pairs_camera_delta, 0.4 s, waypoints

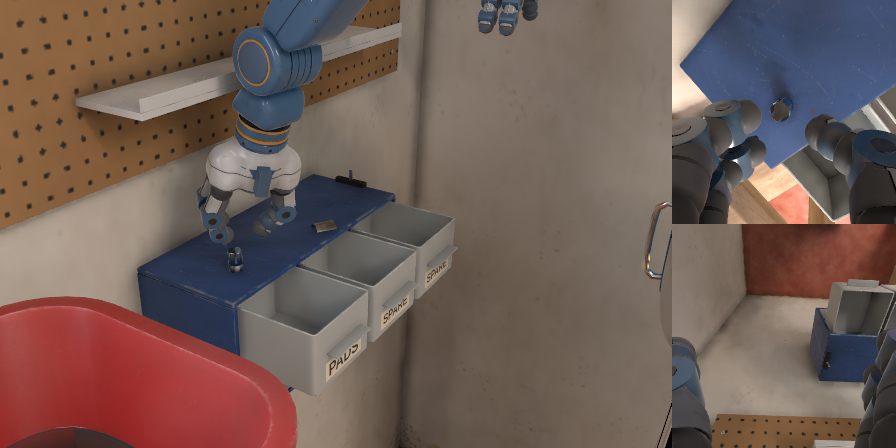R 264 -310 1052, -1 90 43, -54 35 -76, 115, tips 0 -72 116, 15 70 117, -15 70 117. L -113 -4 867, -24 78 58, 93 1 37, 27, tips 0 26 116, 15 -24 117, -15 -24 118. Camera 1357, 1 -91 -43

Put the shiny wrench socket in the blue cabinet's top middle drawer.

R: position x=+0 y=+0 z=+0 | L: position x=-15 y=+33 z=+27 rotation rx=+0.3 ry=-0.3 rz=+0.5 thumb thumb_x=+0 thumb_y=+0 thumb_z=+0 index index_x=+0 index_y=+0 index_z=+0 middle middle_x=+0 middle_y=-1 middle_z=+0
